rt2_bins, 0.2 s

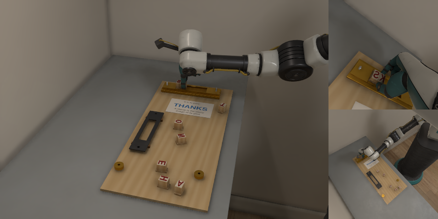R 401 -655 43, 8 -4 -100, -49 -87 -1, 10, tips 15 30 124, 15 64 125, 7 45 63, -10 43 56, -22 42 51. Base. Camera 785 439 654, -23 -81 -53, -96 27 1

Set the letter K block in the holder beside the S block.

0 128 128 128 128 128 128 255 128 124 129 128 131 129 128 128 128 128 128 128 128 128 128 128 128 128
